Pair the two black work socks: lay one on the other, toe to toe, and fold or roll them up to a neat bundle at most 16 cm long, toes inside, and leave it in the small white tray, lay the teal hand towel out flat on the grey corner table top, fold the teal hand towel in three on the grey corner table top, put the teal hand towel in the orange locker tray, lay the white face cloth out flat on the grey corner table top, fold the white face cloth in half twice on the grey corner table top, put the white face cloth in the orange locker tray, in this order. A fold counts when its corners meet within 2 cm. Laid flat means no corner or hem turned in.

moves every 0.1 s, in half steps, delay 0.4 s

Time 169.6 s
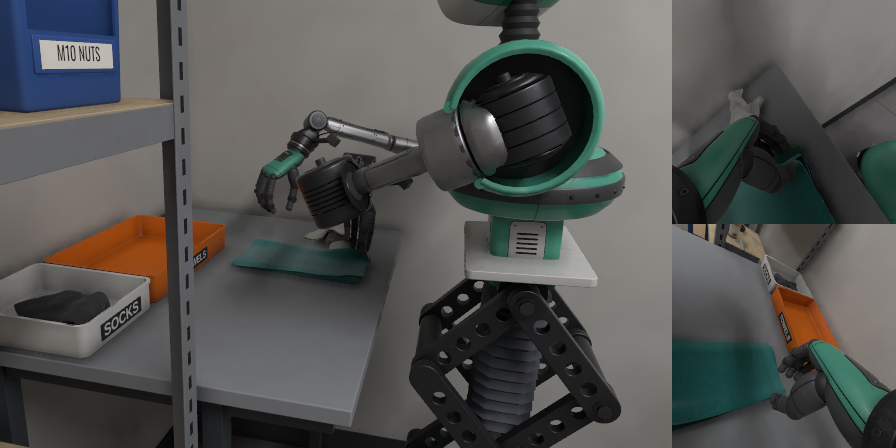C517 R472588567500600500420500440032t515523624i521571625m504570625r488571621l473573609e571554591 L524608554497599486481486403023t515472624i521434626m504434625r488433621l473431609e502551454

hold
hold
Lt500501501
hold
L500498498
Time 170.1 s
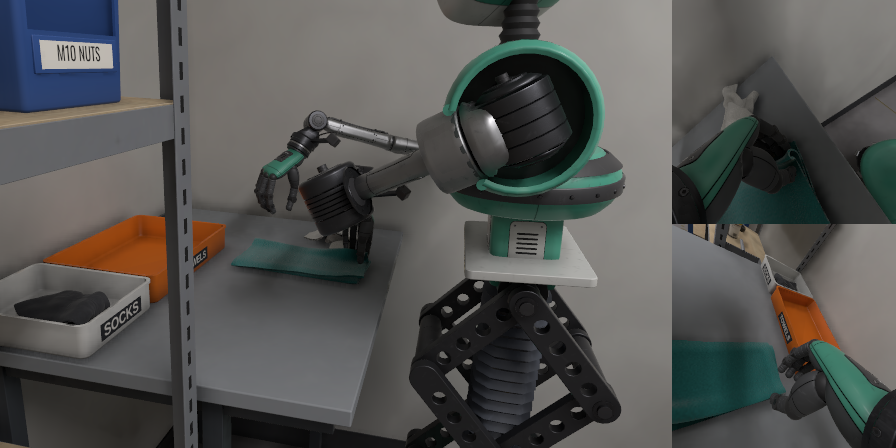C517 R472588567500600500420500440032t515523624i521571625m504570625r488571621l473573609e571554591 L524613553497599486481486403023t515472624i521434626m504434625r488433621l473431609e503553454

Lt501501500
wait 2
L500500500t500494500i500506500m500504500r500504500l500505500
hold
Li500506500m500504500r500504500l500505500
Lt500494499i500506499m500505500r500504500l500505500
Li500506499r500504500l500505500
Lt500495500i500506500m500505500r500505500l500505500
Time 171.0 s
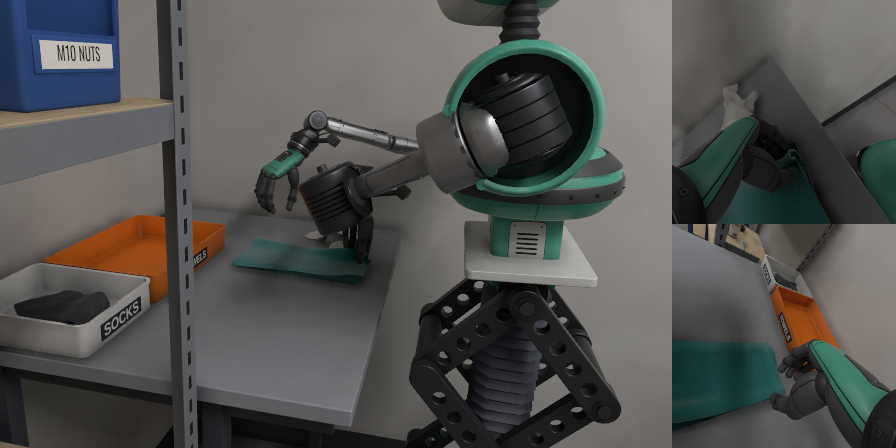C517 R472588567500600500420500440032t515523624i521571625m504570625r488571621l473573609e571554591 L524613553497599486481486403022t515472625i521435626m504435625r488434621l473432609e503553454

Lt500495500m500505500r500505500l500505500
Lt500494500i500506500m500505500r500505500l500505500
Lt500492499i500508499m500506500r500505500l500505500
Lt500496499i500509498m500506499r500505500l500505500
Li500506499m500507499r500505500l500505500
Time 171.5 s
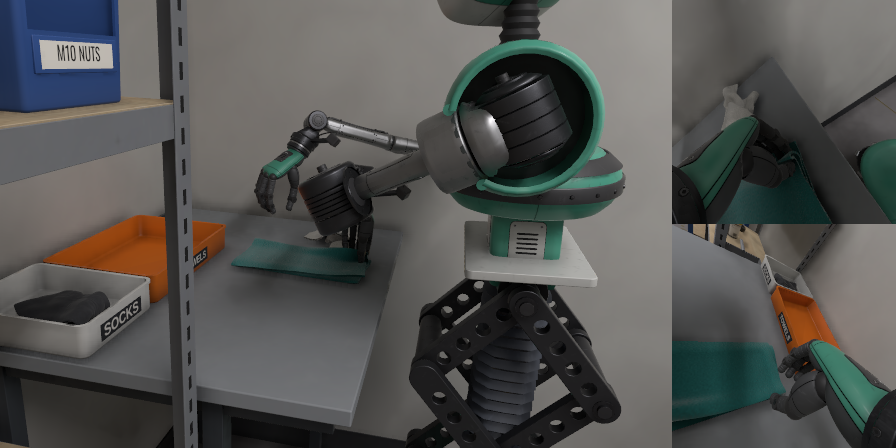C517 R472588567500600500420500440032t515523624i521571625m504570625r488571621l473573609e571554591 L524613553497599486481486403008t515466625i521444626m504442625r487442621l472441609e503553454

Lt500493499i499505499r500506500l500504500
Lt502478493i498511496m501505497
Lt504464485i498518492m501508495
Lt506455477i497525488m501512493
hold
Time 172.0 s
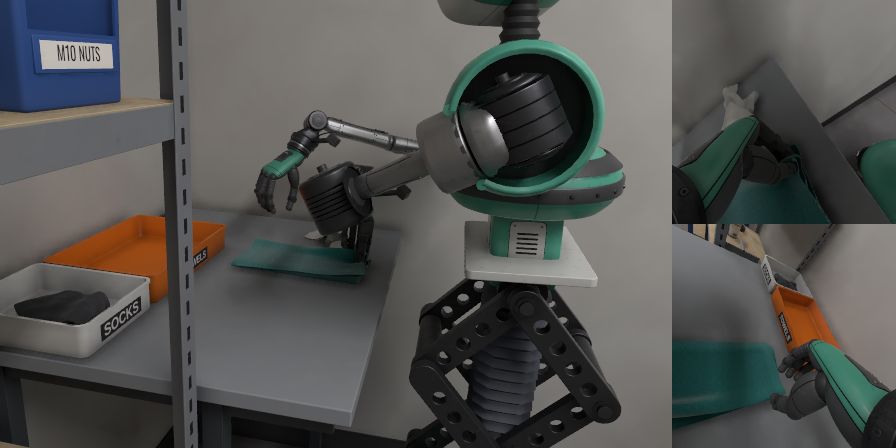C517 R472588567500600500420500440032t515523624i521571625m504570625r488571621l473573609e571554591 L524613553497599487481486403004t515467626i522448626m504447626r487449622l472449609e503553454

hold
hold
hold
hold
hold
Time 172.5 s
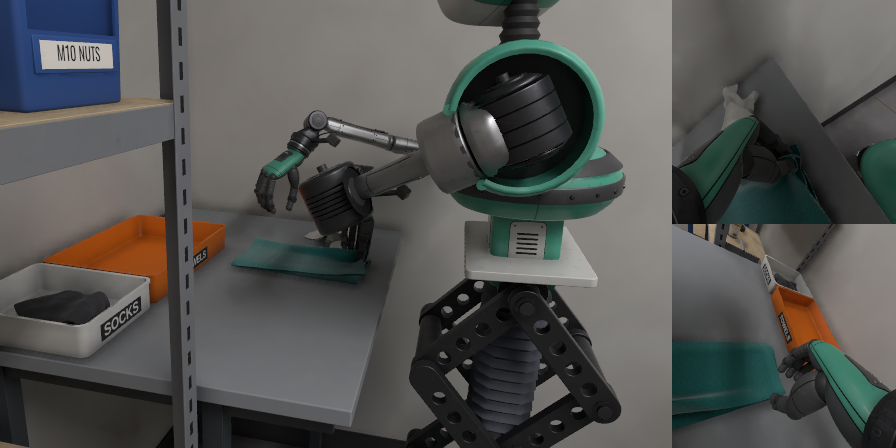C517 R472588567500600500420500440032t515523624i521571625m504570625r488571621l473573609e571554591 L524613553497599486481486403000t515463625i522448626m503448626r487453622l472451609e503553454

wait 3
L502492502
L502486506
L503486512
L503492518
L505498520
L505500520
L503500512
hold
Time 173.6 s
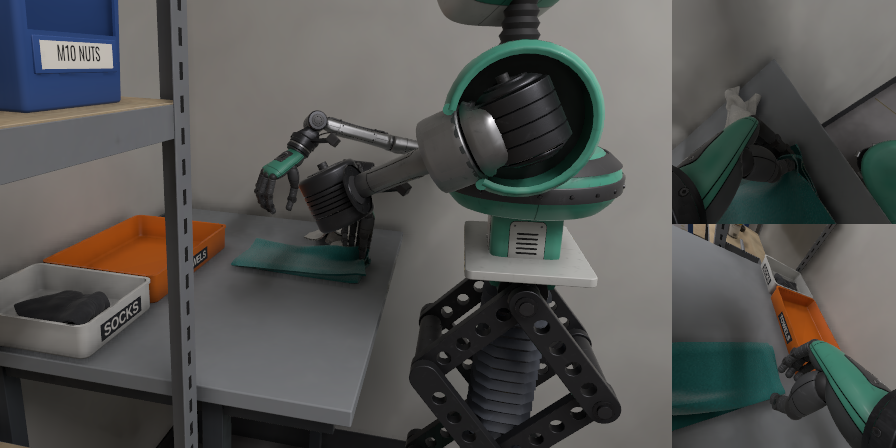C517 R472588567500600500420500440032t515523624i521571625m504570625r488571621l473573609e571554591 L524611554497599486480486403000t515462625i522448626m503448626r487453622l472451609e503552455

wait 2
L500484498
L498470494
L498462492
L498462492
L498462492
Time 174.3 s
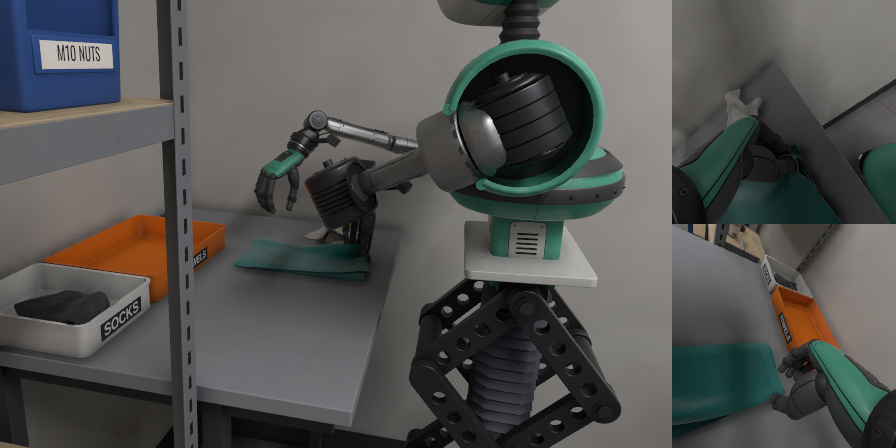C517 R472587567500600500420500440032t515523624i521571625m504570625r488571621l473573609e571554591 L525611558497599487481486403000t515462625i522448626m503448626r487453622l472451609e505552458

L498464492
L498476496
hold
hold
hold
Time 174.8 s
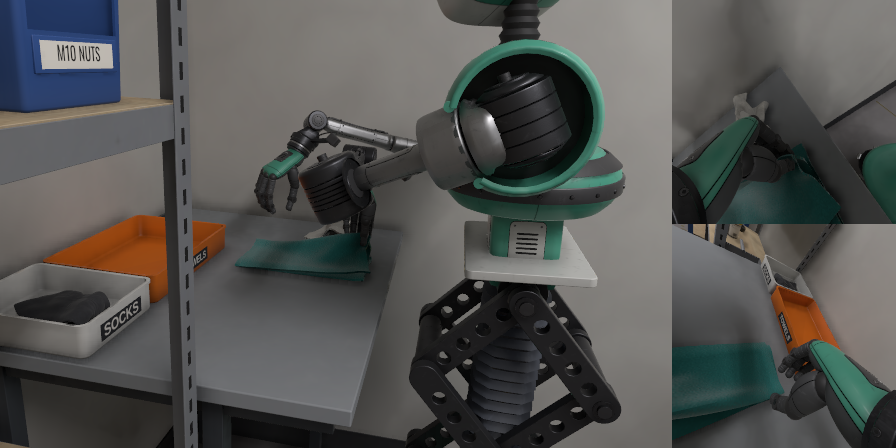C517 R472588567500600500420500440032t515523624i521571625m504570625r488571621l473573609e571554591 L524601556497599487481486403000t515462625i522448626m503448626r487453622l472451609e502548456

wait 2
L504514508
L505530516
L507538520
L505534518
L503532514
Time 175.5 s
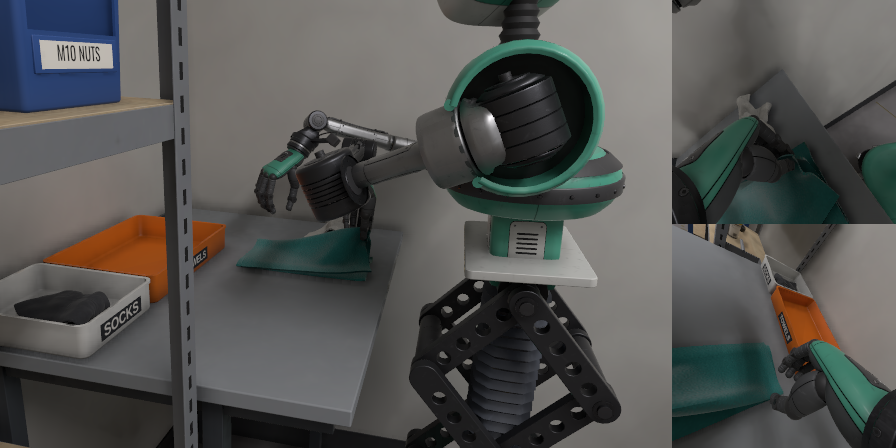C517 R472588567500600500420500440032t515523624i521571625m504570625r488571621l473573609e571554591 L524599556497599486481486403000t515462625i522448626m503448626r487453622l472451609e502548456

L501530512
L502518506
L502506502
hold
hold
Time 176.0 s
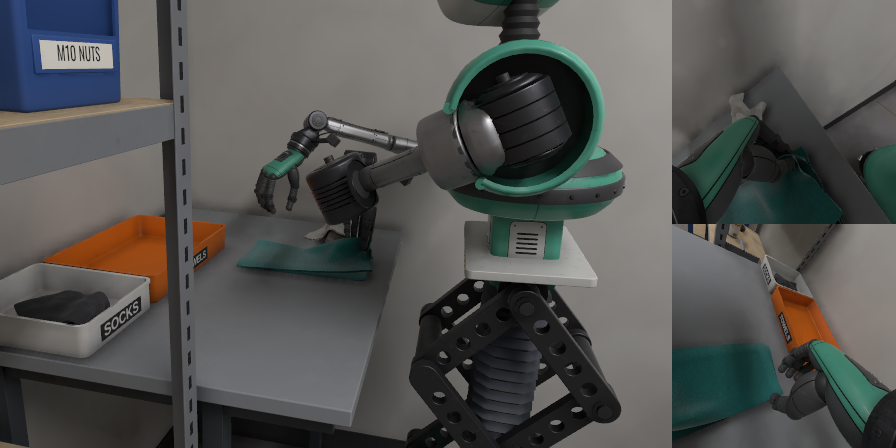C517 R472588567500600500420500440032t515523624i521571625m504570625r488571621l473573609e571554591 L525608560497599486480486403000t515462625i522448626m503448626r487453622l472451609e507551461

L500500500t504463481i497521490m502510494r500498500l500498500
L500500502t502481491i498507496m501500497r500492500l499493501
Lt500503498i499490500m501488500r499480502l499483501
L502498504t500512499i500486500m500488499r500486500l500482500
Lt500514500i500486499m500488500l501488499
Li500492499m500494500r501495499
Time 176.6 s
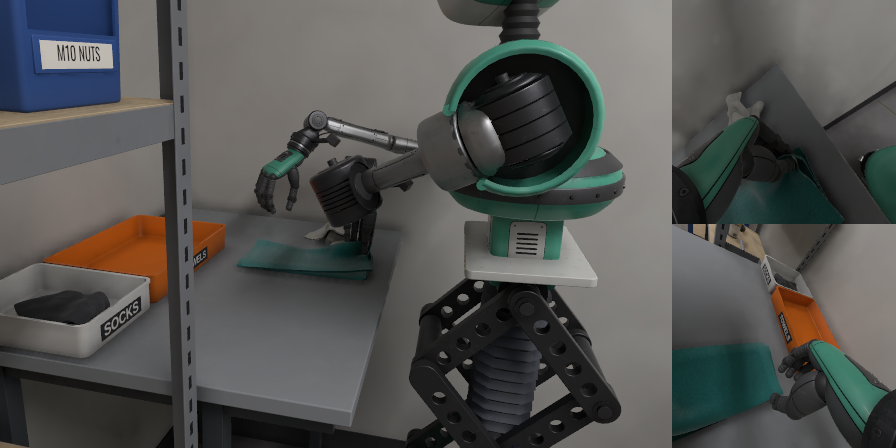C517 R472588567500600500420500440032t515523624i521571625m504570625r488571621l473573609e571554591 L525610561497599487481486403000t515462625i522447626m504447626r487452622l472450609e507552461

L500494502t500503500i500498499m500498500
L500486502i500501500r500497500l500499500
L500466496502500500500
L501454484506500498500
L502464462516500497500
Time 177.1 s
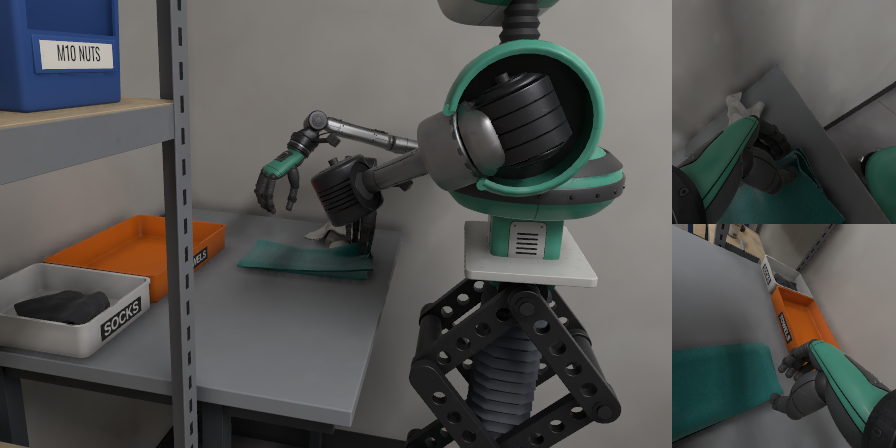C517 R472588567500600500420500440032t515523624i521571625m504570625r488571621l473573609e571554591 L526610561497599486481486403028t515475624i521431625m504432625r488434622l472431609e507551462

L501484440528500495500
L501500426534500494500e466538378
L503502426534500494500e477534381
L504504452520500495500
L505502480508500496500
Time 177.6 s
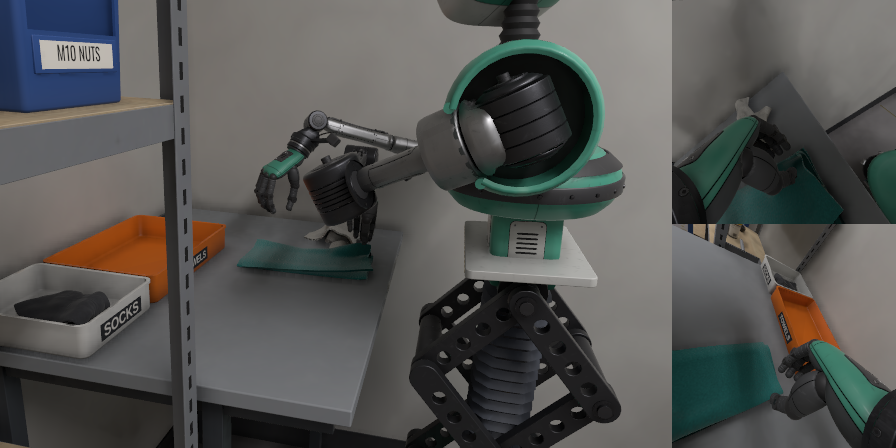C517 R472588567500600500420500440032t515523624i521571625m504570625r488571621l473573609e571554591 L526602559498600492480492402027t515474624i521432625m504432625r488432622l472430609e503551456

hold
hold
hold
hold
L502508490502486500500t500503500i500497500m500497500r500497500l500496500
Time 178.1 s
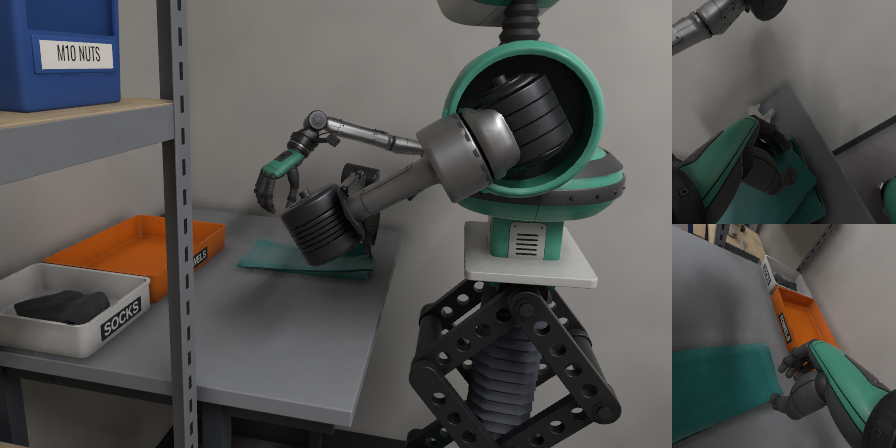C517 R472587566500600500420500440032t515523624i521571625m504570625r488571621l473573609e571554591 L527602546503599514481514403027t515474624i521432625m504432625r488432622l472430609e498558434

L505518484504470502500
L507524478504462502500r500497500
L505522478504462502500
L505522478506462500500
L505524478506462500500
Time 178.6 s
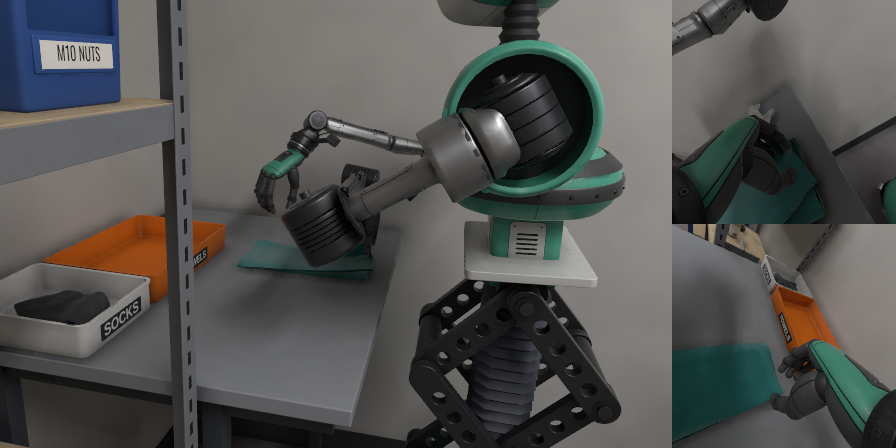C517 R472588567500600500420500440032t515523624i521571625m504570625r488571621l473573609e571554591 L527603545502599515487515402030t515476624i521431625m504431625r487430622l472428609e500561432

L507524478506464502500
L507520480504466502500
L505514486502478502500
hold
hold
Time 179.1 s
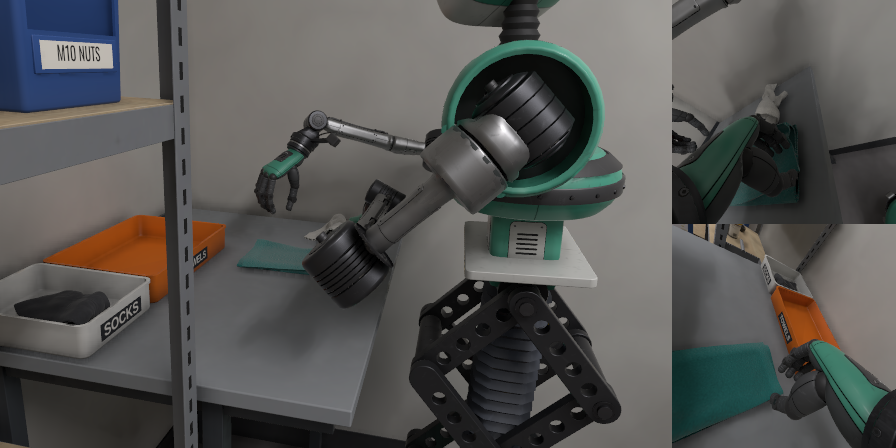C517 R472588567500600500420500440032t515523624i521571625m504570625r488571621l473573609e571554591 L528609540496598519519519404032t515477624i521429625m504429625r487428622l472426609e511573425

L500500502500500500500
L500502500502500500500
L502510498508500502500
L502518496512500505500
L502516498
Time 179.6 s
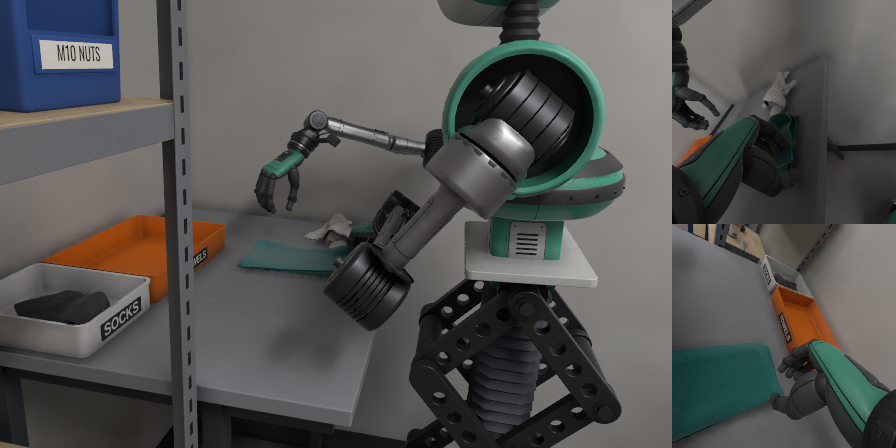C517 R472588567500600500420500440032t515523624i521571625m504570625r488571621l473573609e571554591 L529611538493598520531521407032t515477624i521429625m504429625r487428622l472426609e514576424

hold
L500504500500500500500t500501501
L500504500
L500506500502500500500t501500501i500503500m500502500r500503500l500503500
L500506500504500502500t501496500i500505500m500505500r500505500l500505500
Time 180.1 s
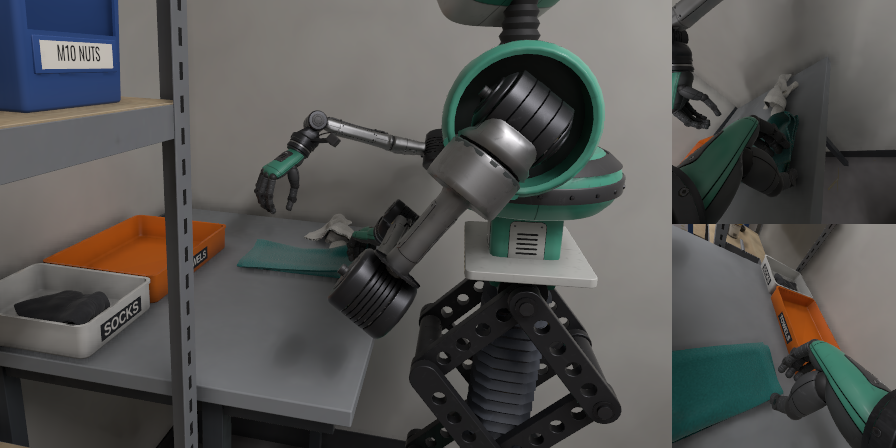C517 R472587566500600500420500440032t515523624i521571625m504570625r488571621l473573609e571554591 L529613538491596526531527409032t515476624i521429625m504429625r487428622l472426609e516577421

L500506502506500502500i500505500r500505500l500505500
L498506506510500502500t500496500i500505500m500505500r500505500l500505500
L498506506512500505500t500497500i500504500m500505500r500504500l500504500
L498506504514500505500t500498500
L498506504512500505500t501496499i500504499r500505500l501505500
L498506502508500504500t502483495i500510497m500504498r500506500l500506500
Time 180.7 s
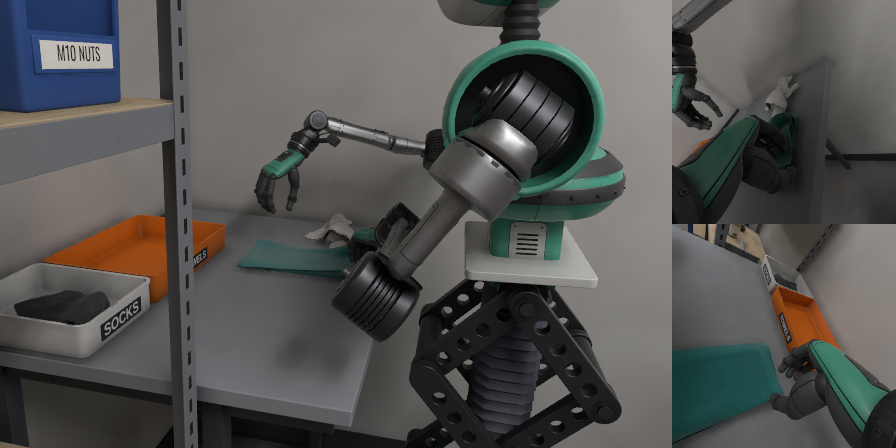C517 R472587566500600500420500440032t515523624i521571625m504570625r488571621l473573609e571554591 L529613538490595529531530410023t515472624i521434625m504433625r487434622l472432609e517578420

L498504502504500502500t503473489i499516494m501507497l500505500
Lt502480492i499512496r500503500l500503500
Lt501490496i500507498m500504499r500503500l500502500
Lt500495499i500505499m500502500l500502500
Lt500498500i500504500m500501501r500503500l500502500
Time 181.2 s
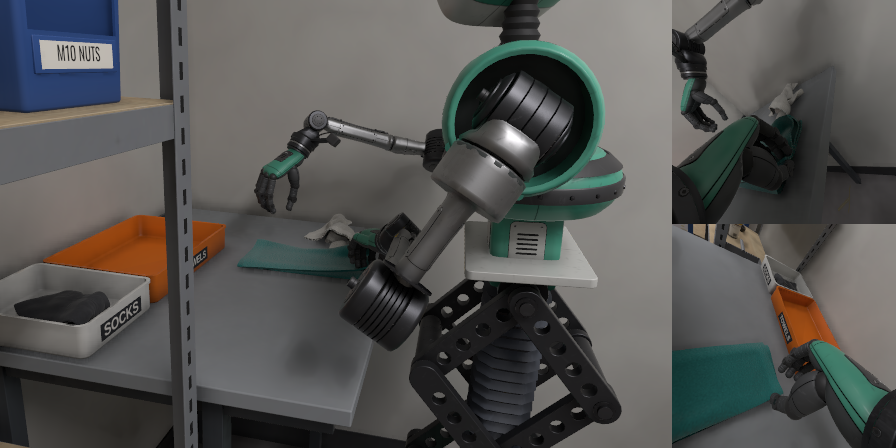C517 R472587567500600500420500440032t515523624i521571625m504570625r488571621l473573609e571554591 L529614540487592538529540413003t516460621i521443624m504440624r487441622l472439609e520579417

Lt499501501i500503500l500502500
Lt499502501i500502500r500503499l500502500
Lt499502501r500503499l500502500
Lt499502501i500501500r500503499
Lt500495499i500504499m500502500
Lt502482493i499511496m500506499l500501500
L498502502t504470485i499517492m500510496r500503500
Lt504469483i499519491m500510495l500502500
Lm501509496
L500502500m501508497r500502500
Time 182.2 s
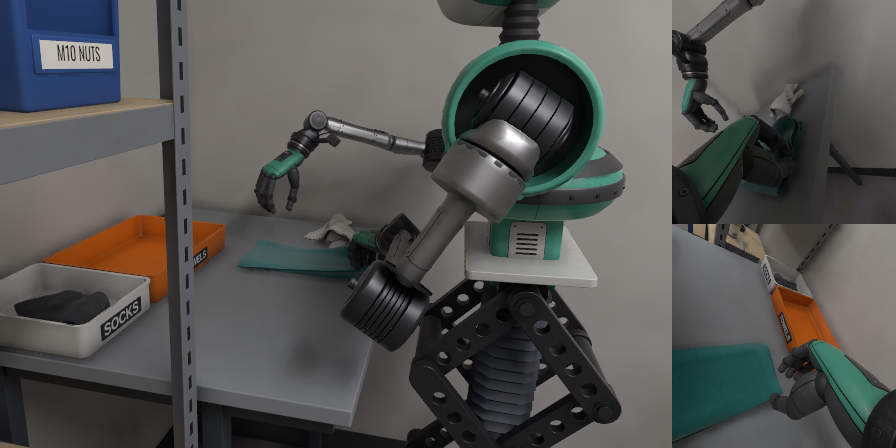C517 R472587567500600500420500440032t515523624i521571625m504570625r488571621l473573609e571554591 L528614540487592538529540413002t516461623i521445625m504442625r487446622l472445609e520580417

Li502521491
Lt506470484m500508497l500501500
Lr501502499
Lt504469483m500508496l500501500
Li498522490m501509496r500502499l501501500
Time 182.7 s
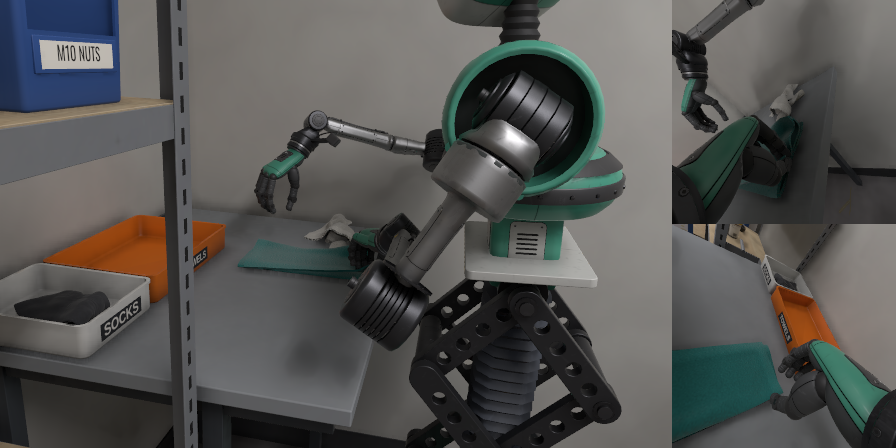C517 R472587567500600500420500440032t515523624i521571625m504570625r488571621l473573609e571554591 L528614540487592538529540413000t514458622i517444625m504446624r487448622l472447609e520580417

hold
Lr500502500
L500502500l500501500
L498496498492502498500
L498488496482506493500e461474518
